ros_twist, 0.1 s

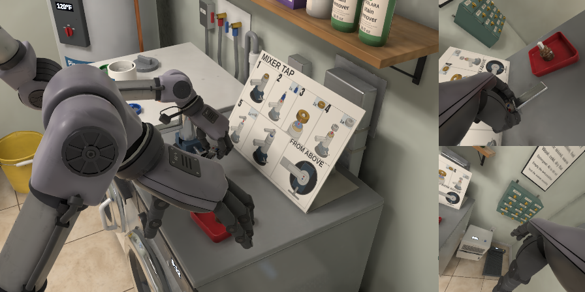R 457 -200 403, 0 0 -100, 100 0 0, 96, tips 15 -12 123, 26 105 124, 5 106 125, -16 106 122, -40 102 103. L 557 378 85, 10 19 -98, -80 60 4, 20, tips 15 -31 124, 22 -65 125, 5 -66 125, -11 -40 59, -27 -38 55. Base. Camera 430 -603 822, 12 80 -59, 99 -15 -1

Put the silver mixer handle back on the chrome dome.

right_twist: {linear: {x: 0.000, y: 0.000, z: 0.000}, angular: {x: 0.00, y: 0.00, z: 0.00}}
right_gripper: {position: 0.096}
right_thumb: {thumb_x: 0.000, thumb_y: 0.000, thumb_z: 0.000}
right_index: {index_x: 0.000, index_y: 0.000, index_z: 0.000}
right_middle: {middle_x: 0.000, middle_y: 0.000, middle_z: 0.000}
right_ring: {ring_x: 0.000, ring_y: 0.000, ring_z: 0.000}
right_little: {little_x: 0.000, little_y: 0.000, little_z: 0.000}
left_twist: {linear: {x: -0.064, y: 0.113, z: 0.236}, angular: {x: -0.20, y: 0.24, z: -0.76}}
left_gripper: {position: 0.005}
left_thumb: {thumb_x: 0.000, thumb_y: 0.000, thumb_z: 0.000}
left_index: {index_x: 0.000, index_y: 0.000, index_z: 0.000}
left_middle: {middle_x: 0.000, middle_y: 0.000, middle_z: 0.000}
left_ring: {ring_x: 0.000, ring_y: 0.000, ring_z: 0.000}
left_little: {little_x: 0.000, little_y: 0.000, little_z: 0.000}
cmd_vel: {linear: {x: 0.000, y: 0.000}, angular: {z: 0.00}}
